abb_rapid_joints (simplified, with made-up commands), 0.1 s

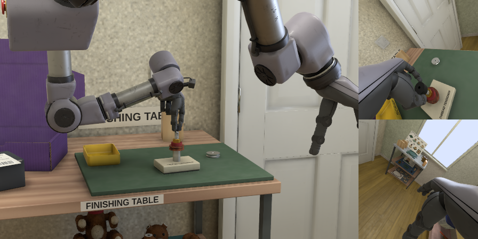R joints -45 118 120 16 -27 103, 487 -386 271, 0 0 -100, 100 0 0, 96, tips 15 -12 123, 26 105 124, 5 106 125, -16 106 122, -40 102 103. L joints -5 7 115 -27 -92 58, 394 393 154, 0 2 -100, -47 -88 -2, 20, tips 15 -23 124, 23 -71 126, 5 -45 63, -12 -43 56, -28 -40 51. Torso joints 787. Base. Camera -78 -1260 524, 27 94 -20, 96 -28 0
T_ROB_R: MoveAbsJ [-44.9,117.8,119.6,16.2,-26.6,103.5], v10, fine, tool0;
T_ROB_R: g_MoveTo 96.0;
T_ROB_R: Set_thumb [15.0,-12.0,123.1];
T_ROB_R: Set_index [25.9,105.4,124.4];
T_ROB_R: Set_middle [5.0,106.3,125.3];
T_ROB_R: Set_ring [-16.1,106.2,121.7];
T_ROB_R: Set_little [-39.7,102.0,103.2];
T_ROB_L: MoveAbsJ [-4.9,6.7,115.3,-27.3,-92.0,58.1], v10, fine, tool0;
T_ROB_L: g_MoveTo 20.0;
T_ROB_L: Set_thumb [14.9,-22.7,123.9];
T_ROB_L: Set_index [22.6,-70.6,126.0];
T_ROB_L: Set_middle [5.0,-44.9,63.0];
T_ROB_L: Set_ring [-11.8,-43.2,55.7];
T_ROB_L: Set_little [-27.7,-39.8,51.1];
Set_torso [787.2];
Set_base [0.0,0.0,0.0];

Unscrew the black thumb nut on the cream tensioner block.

T_ROB_R: MoveAbsJ [-44.9,117.8,119.6,16.0,-26.7,103.7], v10, fine, tool0;
T_ROB_L: MoveAbsJ [-12.9,18.2,122.2,-8.0,-79.8,43.3], v800, fine, tool0;
T_ROB_L: g_MoveTo 21.5;
T_ROB_L: Set_thumb [14.7,-21.6,123.9];
T_ROB_L: Set_index [22.4,-71.3,126.0];
T_ROB_L: Set_middle [5.0,-43.9,68.0];
T_ROB_L: Set_ring [-11.8,-41.2,59.7];
T_ROB_L: Set_little [-27.7,-38.8,55.1];
Set_base [-0.1,0.1,0.0];
